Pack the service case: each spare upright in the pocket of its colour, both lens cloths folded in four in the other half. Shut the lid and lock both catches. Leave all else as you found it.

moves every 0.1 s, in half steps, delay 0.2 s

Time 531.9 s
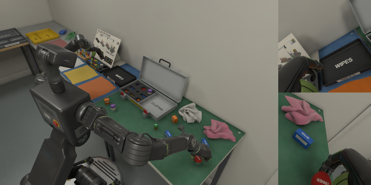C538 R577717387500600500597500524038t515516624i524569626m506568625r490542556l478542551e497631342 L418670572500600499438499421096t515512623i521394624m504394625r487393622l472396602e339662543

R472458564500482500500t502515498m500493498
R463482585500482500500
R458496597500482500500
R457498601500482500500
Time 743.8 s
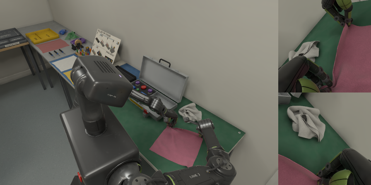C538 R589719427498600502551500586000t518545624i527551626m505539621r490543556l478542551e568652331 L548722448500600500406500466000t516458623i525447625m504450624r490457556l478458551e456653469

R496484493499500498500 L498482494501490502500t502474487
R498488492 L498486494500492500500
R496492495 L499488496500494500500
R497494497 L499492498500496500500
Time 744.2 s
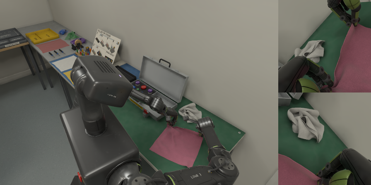C538 R589716426499600500551500586000t518545624i527551626m505539621r490543556l478542551e569650330 L548718447499600500409500458000t517458623i526447625m507449624r490457556l478458551e457652469

hold
hold
hold
hold
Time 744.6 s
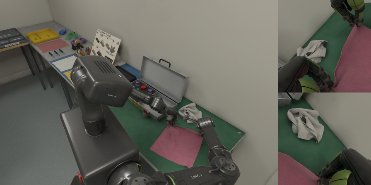C538 R588715426499600500551500586000t518545624i527551626m505539621r490543556l478542551e570649329 L548717447500600500411500455000t517458623i526447625m507449624r490457556l478458551e457652469

R499498496
R500498494
hold
hold
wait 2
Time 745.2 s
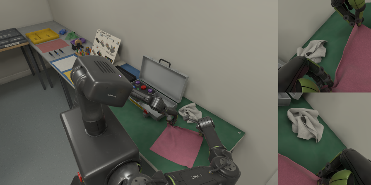C538 R589715425499600500551500586000t518545624i527551626m505539621r490543556l478542551e570649329 L548717447499600500411500455000t517458623i526447625m507449624r490457556l478458551e457652469

hold
R495492491 L496492493
R491486484 L492484486500498500500
R488480478499502498500 L488476480500496500500
R482476474 L487472477500494500500
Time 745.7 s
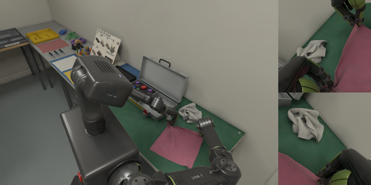C538 R588715425499600500551500586000t518545624i527551626m505539621r490543556l478542551e570649328 L548716446499600500411500455000t517458623i526447625m507449624r490457556l478458551e457652469

R481474470 L484472473
R481474468 L483472469499496498500
R481478468502500499500 L483476467501496498500e503490503
R478482467503500497500 L480480466503498497500e504494501
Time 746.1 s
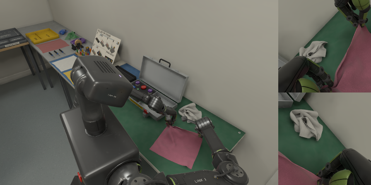C538 R585710419501600500551500586000t518545624i527551626m505539621r490543556l478542551e573647323 L545711441500600500412500452000t517458623i526447625m507449624r490457556l478458551e457651469

R478484465503500497500 L480484466503500497500
R477486463504500499500 L478486465503500495500
R477490463506500498500 L477490463503500495500
R475492463505500496500 L477492463503500495500
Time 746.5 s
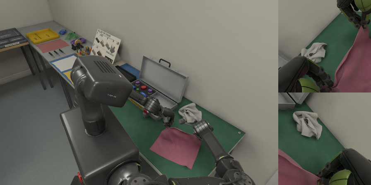C538 R581706412502600503551497586000t518545624i527551626m505539621r490543556l478542551e575646315 L541707435503600502413503451000t517458623i526447625m507449624r490457556l478458551e457650470

R476498465505500496500 L478498465503500495500
R478504465 L478504465503500495500
R478510465504500499500 L478510465
R478512467503500497500 L480512466503500497500
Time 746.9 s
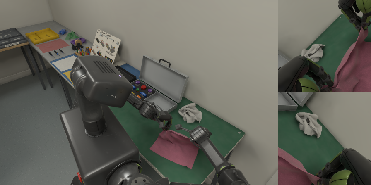C538 R576706405505600507551492586000t518545624i527551626m505539621r490543556l478542551e576646306 L536706427507600504413508451000t517458623i526447625m507449624r490457556l478458551e457653469

R478516467503500497500 L478516467503500495500
R478516467505500496500 L478516467503500495500e506518492
R479516470 L481514470
R483512476504500499500 L485512475501500498500
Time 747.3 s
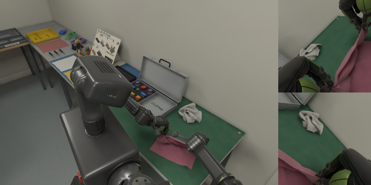C538 R572709398506599509551489585000t518545624i527551626m505539621r490543556l478542551e575649299 L532709420510599505413511451000t517458623i526447625m507449624r490457556l478458551e458658467

R488510480 L487510483501500498500
R490506486 L490506486
R494502493
L497500497
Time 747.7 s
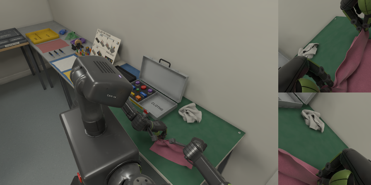C538 R569711393507599512551486585000t518545624i527551626m505539621r490543556l478542551e574652294 L529712416512599507414513451000t517458623i526447625m507449624r490457556l478458551e459661465

R499498498
hold
hold
hold
hold
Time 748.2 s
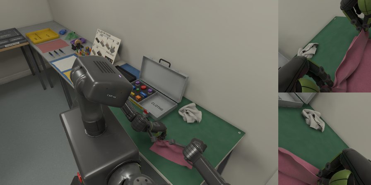C538 R568712393507599512551486585000t518545624i527551626m505539621r490543556l478542551e573653293 L529712415512599507414513451000t517458623i526447625m507449624r490457556l478458551e459662465

R498498501 L498498501
hold
hold
hold
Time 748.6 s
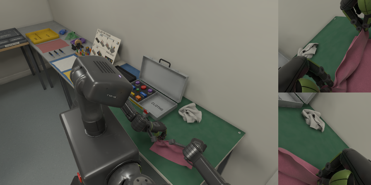C538 R568712393507599512551486585000t518545624i527551626m505539621r490543556l478542551e574653293 L529712415512599507414513451000t517458623i526447625m507449624r490457556l478458551e459662465

hold
R496500493 L496502493
R492502488 L490504488
R488506480 L486506481501498498500
R487508477 L483508478501496498500
R487512475 L481512476500496500500
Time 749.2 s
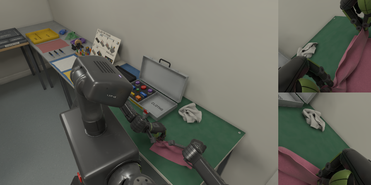C538 R568712391507599512551486585000t518545624i527551626m505539621r490543556l478542551e573653292 L528713414512599507414514451000t517458623i526447625m507449624r490457556l478458551e459663464

R489514476502500499500 L483514476500496500500
R488518480 L486518479500496500500
R489522482 L487522483e507516488
R492524486e490520488 L488526487500498500500e506514490
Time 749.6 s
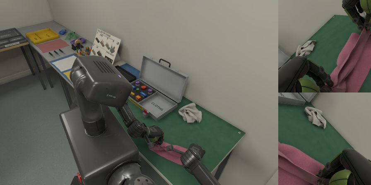C538 R565715386507599512551486585000t518545624i527551626m505539621r490543556l478542551e572654288 L524716409512599507415514449000t517458623i526447625m507449624r490457556l478458551e460667461

R490526492500498500500e471554479 L491526490500496500500
R488520501502496499500e443596474 L493524490500496500500
R493518496500498500500e417618469 L493520491
R496514493e405616479 L494516493500498500500
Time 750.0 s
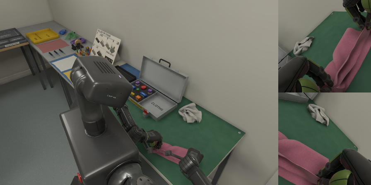C538 R564720384507599513550486585000t518545624i527551626m505539621r490543556l478542551e569661284 L523721407512599507416514447000t517458623i526447625m507449624r490457556l478458551e461671459

R499512490e401600488 L495510495
R500508492e430564494 L498506499
Re470526498
R502500499
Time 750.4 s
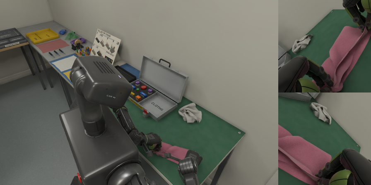C538 R563724383506599512550486585000t518545624i527551626m505538620r490543556l478542551e550684279 L522725405512599508417514446000t517458623i526447625m507449624r490457556l478458551e461673457

R500498500
L498498499
hold
hold
R498490501 L498492501
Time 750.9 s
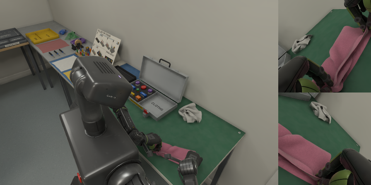C538 R563724383507599513550486585000t518545624i527551626m505538620r490543556l478542551e546687279 L522725405512599508417514446000t517458623i526447625m507449624r490457556l478458551e461673457

R501480502 L501482502
R501468504 L502470506
R502462506499502498500 L504464505
R502458508 L504460507
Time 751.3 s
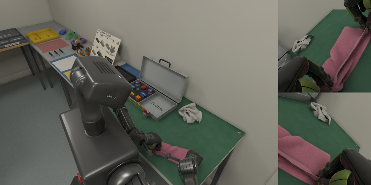C538 R563723383507599512550486585000t518545624i527551626m505538620r490543556l478542551e547687279 L522723405512599508417514446000t517458623i526447625m507449624r490457556l478458551e461673457

R503458510 L502460508
R505458511 L505460511501498502500
R506460513499500502500 L508460512e511476511
R509460516495500504500 L511462516497498505500
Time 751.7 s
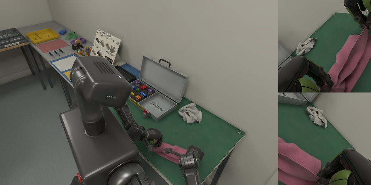C538 R564714384508599512551485585000t518545624i527551626m505538620r490543556l478542551e550685282 L523716407512599507417514446000t517458623i526447625m507449624r490457556l478458551e462670459

R512462520493500504500 L512466522495496505500
R513464523491500505500 L513468525494496508500
R513466525491500505500 L513470525494496508500
R514468527491500505500e533468545 L515470525494496508500
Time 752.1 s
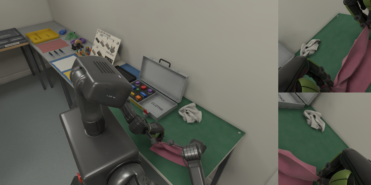C538 R566706388506599509551489585000t518545624i527551626m505538620r490543556l478542551e555682289 L525708411509599506418510444000t517458623i526447625m507449624r490457556l478458551e463665462

R516470527491500505500e533464543 L516472527494496508500
R518474528493502504500 L517476531495496505500
R517480531495502504500 L517482531497498505500
R517484533e518476534 L517486533
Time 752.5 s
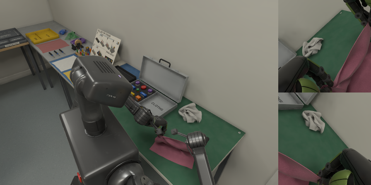C538 R570700394502600502551497586000t518545624i527551626m505538620r490543556l478542551e561676299 L528702417502600501419503441000t517458623i526447625m507449624r490457556l478458551e463659465

R519488532e520470528 L517490533
R520492534e514476527 L518492534
R520494534e507486531 L517494533
R519494530e502492529 L516494529
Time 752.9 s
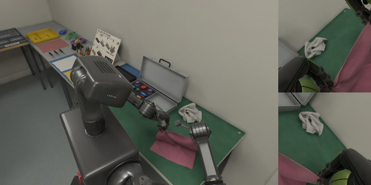C538 R574697401500600499551500586000t518545624i527551626m505538620r490543556l478542551e565671307 L532700424500600500420500441000t517458623i526447625m507449624r490457556l478458551e461656467

R515494525 L513494525
R511494518 L509494518
R508496512 L508498512
L504498505
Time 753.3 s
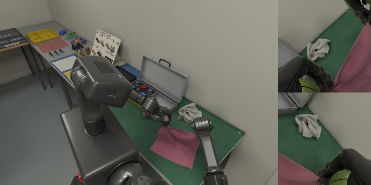C538 R578696408500600499551500586000t518545624i527551626m505538620r490543556l478542551e566669313 L536699431500600500420500441000t517458623i526447625m507449624r490457556l478458551e459654468

R500498500
hold
hold
hold
hold
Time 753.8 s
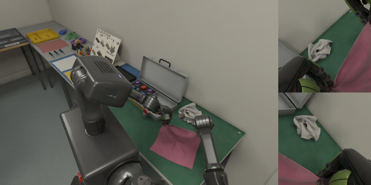C538 R579696410501600500551500586000t518545624i527551626m505538620r490543556l478542551e566668315 L537699432500600500420500440000t517458623i526447625m507449624r490457556l478458551e458653468

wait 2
R499500496504500501500 L499500498503500497500
R499502496508500500500 L499504498505498496500
R499504496510500499500 L499508496507496496500
R499502498513502501500 L499508498509494495500
R501506496515502502500 L499510498509494495500
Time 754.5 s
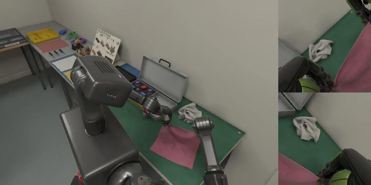C538 R579697410501600503551497586000t518545624i527551626m505538620r490543556l478542551e565669313 L537700433502600503420503440000t517458623i526447625m507449624r490457556l478458551e458654468

R501506496515502502500 L499512498509496493500e507504496
R499506496515502500500 L501512498510496493500t502474487e509506495
R497506497516500500500 L501510496510494493500
R495508491516500500500 L496512493510494493500
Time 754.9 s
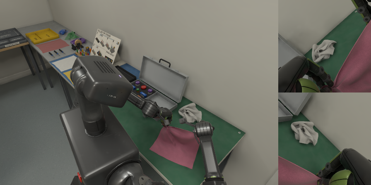C538 R579698410499599514553489584000t518545624i527551626m505538620r490543556l478542551e564672309 L538702433506599509423510437000t517458623i526447625m507449624r490457556l478458551e460656467

R493508483516502500500 L493510490510496493500
R487508477515502502500 L491510484511498495500
R483508469515500502500 L488508478511500495500
R481508468516500500500 L487508475513500494500
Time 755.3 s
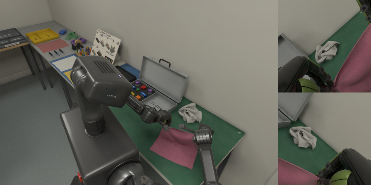C538 R578700408500597525553479582000t518545624i527551626m505538620r490543556l478542551e562676302 L537705432510598517426519436000t517458623i526447625m507449624r490457556l478458551e462659465

R483510467516500500500 L484508473513500494500
R483510469515500500500 L484508473510500493500
R481510470515500500500e473518454 L484508473510500493500
R481510470515500502500e468518453 L483510476510498493500
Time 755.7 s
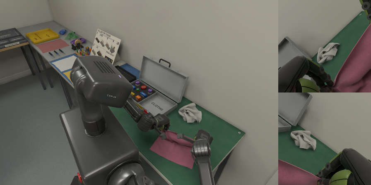C538 R575702403500594535554471579000t517545624i527551626m505538620r490543556l478542551e558680292 L535707428514596525426527438000t517458623i526447625m507449624r490457556l478458551e464663462

R483514469515500502500e470514452 L485512475510500493500
R483520469515500500500 L485516475513500494500
R481526470515498500500 L485520475511500495500
R484530471515498500500 L485524477511500495500
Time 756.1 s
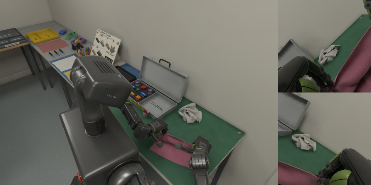C538 R571705396499589546554462575000t517545624i527550626m505538620r490543556l478542551e551683281 L532709422520592533428536440000t517458623i526447625m507449624r490457556l478458551e467668459

R484532473515500500500 L486528479511500495500e513522478
R485530477513500501500e458516470 L488524480509500495500e513518480
R486524479511498501500e461516478 L489520484507498496500
R489516484508498500500 L490516488505500496500
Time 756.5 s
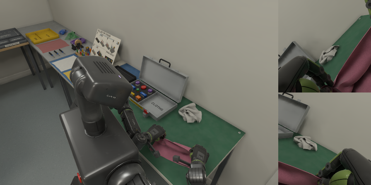C538 R568712390499583555553454571000t517545624i527550626m505538620r490543556l478542551e544686272 L529715417523589540430544444000t517458623i526448625m507449624r490457556l478458551e469673454

R493512490506500498500 L492510492503500497500
R496506495 L495504495502500499500e494512493
Le495508495
L498500501
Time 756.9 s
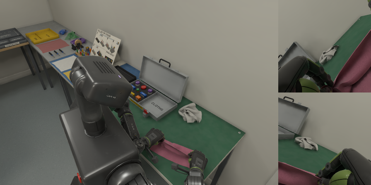C538 R566715387499580559553450569000t517545624i527550626m505538620r490543556l478542551e538688268 L528718415525587543431547445000t517458623i526448625m507449624r490457556l478458551e470676451

hold
hold
hold
R502492506 L502492506498500501500
R506484513498500501500 L505484511496500501500
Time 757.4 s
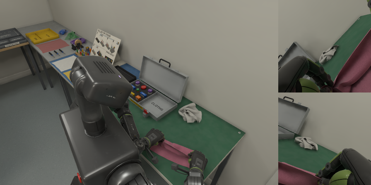C538 R566715388499580559553450569000t517545624i527550626m505538620r490543556l478542551e537688268 L528718415525587544431547445000t517458623i526448625m507449624r490457556l478458551e470677451

R510476520 L507478519494500502500
R513472523496500501500 L510474522493500504500
R514470527496500501500 L513472523491500505500
R514468527496500499500 L513470523491500505500
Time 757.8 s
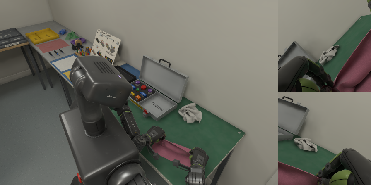C538 R568713390498581559553451569000t517545624i527550626m505538620r490543556l478542551e540688271 L529715417524588541431545444000t517458623i526448625m507449624r490457556l478458551e469675453

R516468527496500499500 L513472525491500505500
R516470529494502500500 L514474527491500505500
R514476529492502500500 L515480531491498505500e492470523
R514480529490500501500 L515486533489498505500
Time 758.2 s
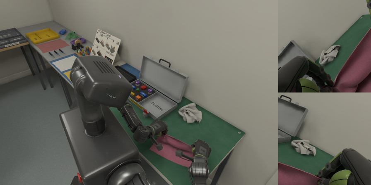C538 R572706397498583555553454571000t517545624i527550626m505538620r490543556l478542551e546687277 L533709423520592534429538441000t517458623i526447625m507449624r490457556l478458551e467670457

R517484531485500500500 L518490534489500505500
R517486531485500500500 L520494534490500507500
R517490531485500498500 L520498534490500507500
R517490531485502498500 L517504533491500505500
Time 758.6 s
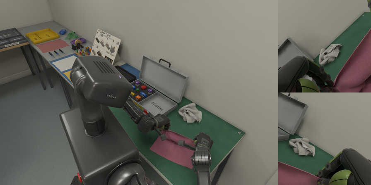C538 R575703403498588547554461575000t517545624i527551626m505538620r490543556l478542551e552685286 L536707430516595527428530438000t517458623i526447625m507449624r490457556l478458551e464664462

R515496531485502500500 L515510531494500502500
R516500529485500500500 L516514529496500501500
R516506527489500499500 L515514525496500501500
R513508523492500500500 L512514520496500501500
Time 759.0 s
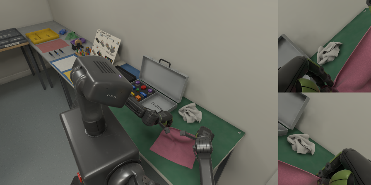C538 R579702410499593537554469578000t517545624i527551626m505538620r490543556l478542551e556682297 L541709437513597521427523436000t517458623i526447625m507449624r490457556l478458551e461661464

R509508516494500500500 L508510514
R507506510496500499500 L505506509e503492503
L501502504501500502500e503492503
R500498500
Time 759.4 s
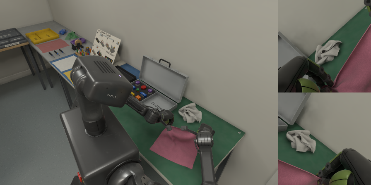C538 R582705415499595532554474580000t517545624i527551626m505538620r490543556l478542551e559680305 L543712441512597519426521436000t517458623i526447625m507449624r490457556l478458551e460661465

L499498496500500500500
hold
hold
R495494491504500499500 L495496491
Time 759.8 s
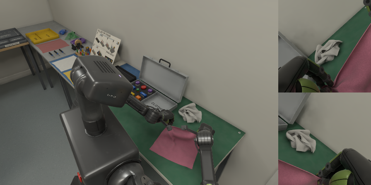C538 R582705415499595531554474580000t517545624i527551626m505538620r490543556l478542551e559679306 L543713441511598519426521436000t517458623i526447625m507449624r490457556l478458551e460660465

R491488482506500498500 L491492484502500499500
R486484473508500500500 L487488475505500496500
R485482469510500499500 L481488470505500496500
R482488466513500501500 L480490466506500498500
